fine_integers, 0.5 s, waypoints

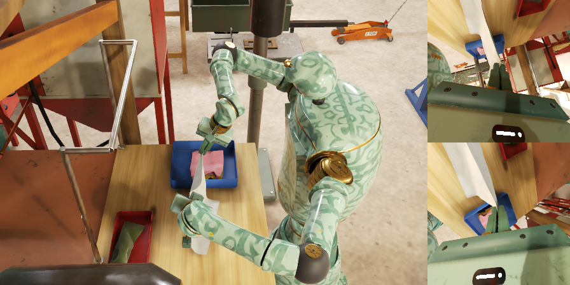R 431 22 266, 41 -7 -91, 90 -16 42, 2. L 473 248 264, 14 -78 -61, 90 -16 41, 2. Base. Camera 403 1072 1235, 0 -75 -66, -100 1 0
43147,2241,26574,21326,17938,3957,192,47254,24762,26390,18665,12815,-4578,186,0,0,0

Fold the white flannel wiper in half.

48147,1332,22486,21175,17827,4157,0,52263,23947,22418,18598,12717,-4354,0,-9,9,1
